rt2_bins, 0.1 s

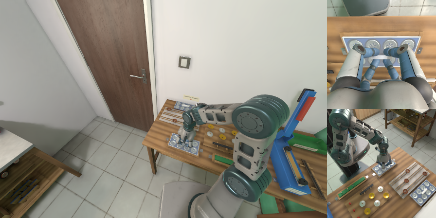R 415 89 39, 0 0 -100, 85 53 0, 21, tips 0 -21 156, 21 0 156, 0 19 156, -20 0 156. Base. Camera 21 175 716, 71 11 -70, 15 -99 0

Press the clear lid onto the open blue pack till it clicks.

0 128 128 128 128 128 128 217 128 126 128 130 128 129 128 130 128 126 128 129 128 128 128
